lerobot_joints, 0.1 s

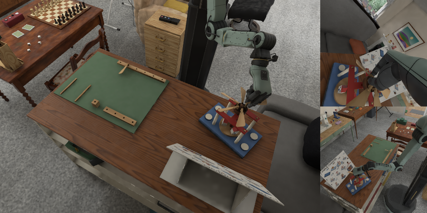R joints -44 18 104 -22 -79 4, 576 371 1118, 26 -16 -95, 84 52 14, 0, tips 21 44 148, 22 65 151, 8 54 75, -13 51 67. Torso joints 835. Base. Camera 1226 194 1851, -53 -20 -82, -38 92 2
{"j1.pos": -43.9, "j2.pos": 18.3, "j3.pos": 103.7, "j4.pos": -21.9, "j5.pos": -79.1, "j6.pos": 3.9, "grip.pos": 0, "thumb_x.pos": 20.5, "thumb_y.pos": 44.0, "thumb_z.pos": 148.0, "index_x.pos": 21.9, "index_y.pos": 65.3, "index_z.pos": 150.8, "middle_x.pos": 8.1, "middle_y.pos": 54.2, "middle_z.pos": 75.4, "ring_x.pos": -13.4, "ring_y.pos": 51.5, "ring_z.pos": 67.2, "t1.pos": 834.8, "forward.pos": 0.0, "left.pos": 0.0, "turn_left.pos": 0.0}

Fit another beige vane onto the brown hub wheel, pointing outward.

{"j1.pos": -43.9, "j2.pos": 18.0, "j3.pos": 103.0, "j4.pos": -21.9, "j5.pos": -78.2, "j6.pos": 4.2, "grip.pos": 0, "thumb_x.pos": 22.6, "thumb_y.pos": 51.5, "thumb_z.pos": 145.6, "index_x.pos": 23.0, "index_y.pos": 57.7, "index_z.pos": 148.5, "middle_x.pos": 8.0, "middle_y.pos": 53.3, "middle_z.pos": 76.0, "ring_x.pos": -13.3, "ring_y.pos": 50.6, "ring_z.pos": 67.8, "t1.pos": 834.8, "forward.pos": 0.2, "left.pos": 0.0, "turn_left.pos": 0.0}
